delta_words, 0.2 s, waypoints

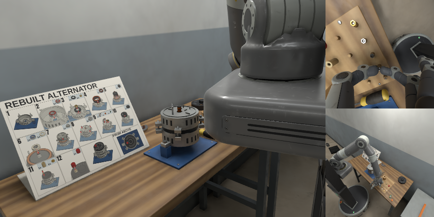R 289 416 940, 0 100 0, 29 0 -96, 3, tips 0 -15 158, 30 106 170, 0 11 160, -30 107 171. Base. Camera 433, -2 31 95, 100 7 0

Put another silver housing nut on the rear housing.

R left 1 up 10 near 1 ccw 1 close 3t500504498i500492504m500495497r500496502
